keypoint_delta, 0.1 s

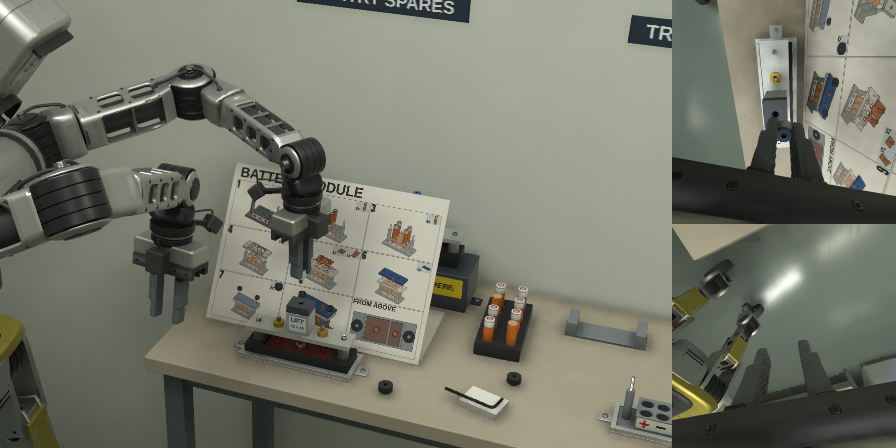R -244 882 1390, -8 98 -15, 88 0 -47, 32. L -38 899 1564, 0 100 0, 57 0 82, 14. Base. Camera 1078, 1 46 89, 100 -3 0

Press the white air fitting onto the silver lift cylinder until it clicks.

R500500500 L500521488493501488509501512 B500500500
